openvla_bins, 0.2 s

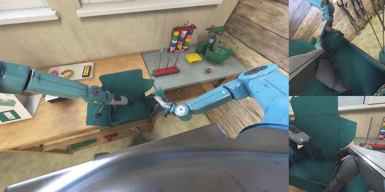R 22 65 606, -69 42 59, -15 -88 45, 96, tips 15 -21 118, 25 106 124, 3 107 124. L -130 70 611, -3 45 89, -96 23 -15, 76, tips 16 -3 124, 21 -90 126, 4 -99 125. Base. Head -15 57. Camera 607, 0 -54 -84

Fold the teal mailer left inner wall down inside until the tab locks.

128 128 128 128 128 128 255 128 128 128 128 128 128 128 128 128 118 108 94 128 128 128 161 128 125 128 128 133 128 128 134 128 128 128 128 128 128
